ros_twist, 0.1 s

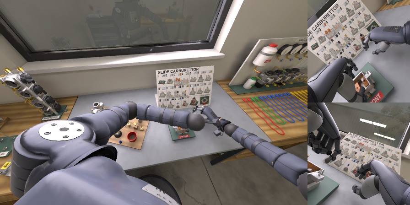R 625 24 47, 12 68 -72, 49 59 64, 23, tips 15 28 124, 23 65 125, 6 66 125, -10 41 66, -22 39 59. L 498 53 72, 2 -1 -100, -88 -48 -1, 34, tips 16 -13 112, 16 -80 113, 6 -44 75, -9 -40 66, -21 -39 60. Base. Head 32 48. Camera 117 42 632, 56 36 -74, 54 -84 0

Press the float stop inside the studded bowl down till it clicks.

right_twist: {linear: {x: 0.000, y: 0.000, z: 0.000}, angular: {x: 0.00, y: 0.00, z: 0.00}}
right_gripper: {position: 0.023}
right_thumb: {thumb_x: 0.000, thumb_y: 0.000, thumb_z: 0.000}
right_index: {index_x: 0.000, index_y: 0.000, index_z: 0.000}
right_middle: {middle_x: 0.000, middle_y: 0.000, middle_z: 0.000}
right_ring: {ring_x: 0.000, ring_y: 0.000, ring_z: 0.000}
right_little: {little_x: 0.000, little_y: 0.000, little_z: 0.000}
left_twist: {linear: {x: -0.001, y: 0.004, z: -0.008}, angular: {x: 0.02, y: -0.04, z: 0.00}}
left_gripper: {position: 0.020}
left_thumb: {thumb_x: 0.006, thumb_y: -0.037, thumb_z: 0.002}
left_index: {index_x: 0.004, index_y: 0.040, index_z: -0.001}
left_middle: {middle_x: 0.000, middle_y: 0.000, middle_z: 0.000}
left_ring: {ring_x: 0.000, ring_y: 0.000, ring_z: 0.000}
left_little: {little_x: 0.000, little_y: 0.000, little_z: 0.000}
cmd_vel: {linear: {x: 0.000, y: 0.000}, angular: {z: 0.00}}
head: {pan: 0.00, tilt: 0.00}
